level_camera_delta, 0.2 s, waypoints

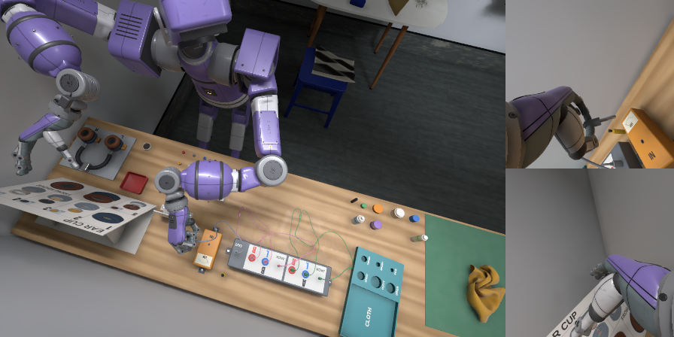R -489 574 228, 7 63 -78, -98 -12 -18, 96, tips 15 -12 123, 21 106 124, 4 106 125, -13 107 122. L -141 775 67, 55 78 -30, 31 15 94, 2, tips 18 -34 106, 20 -57 107, 6 -45 63, -10 -42 56. Base. Camera 961, 4 92 38, 100 -5 0

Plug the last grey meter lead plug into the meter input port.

R500500500 L519507497493510484498t500492496i501509495m500500500r500500500
